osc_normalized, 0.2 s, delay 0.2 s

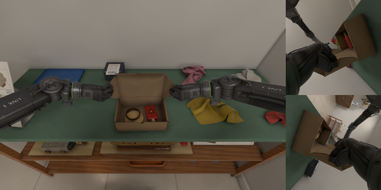R 536 -130 158, 73 56 -39, -61 79 0, 0, tips 12 32 103, 17 42 104, 5 42 105, -8 34 49, -18 33 44. L 533 141 159, 75 -53 -39, 58 81 1, 0, tips 13 -31 103, 18 -40 104, 5 -41 105, -11 -41 102, -23 -40 92. Base. Head 0 46. Camera 133 0 548, 70 0 -72, 0 -100 0

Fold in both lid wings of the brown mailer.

[-0.013, 0.068, -0.004, -0.013, 0.016, -0.158, 1.00, 0.000, 0.000, 0.000, 0.000, 0.000, 0.000, 0.000, 0.000, 0.000, -0.003, 0.006, -0.007, 0.000, 0.000, 0.000, -0.012, -0.080, -0.001, 0.010, 0.013, 0.144, 1.00, 0.000, 0.000, 0.000, 0.000, 0.000, 0.000, 0.000, 0.000, 0.000, 0.000, 0.000, 0.000, 0.000, 0.000, 0.000, 0.000, 0.000, 0.000, 0.000, 0.000]
